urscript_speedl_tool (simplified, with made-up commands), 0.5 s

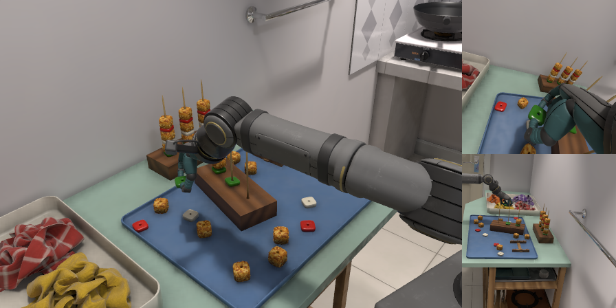R -116 458 664, -34 94 -8, -24 -1 97, 13, tips 14 20 91, 14 56 92, 5 37 54. Base. Camera 578, -2 51 86, 100 5 0

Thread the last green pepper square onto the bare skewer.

speedl(in_tool([-0.078, 0.033, -0.197, 0.10, 0.01, -0.26]), a=5)
rq_move(255)
set_thumb([0.000, 0.000, 0.000])
set_index([0.000, 0.000, 0.000])
set_middle([0.000, 0.002, -0.001])
set_base([0.000, 0.000, 0.000])
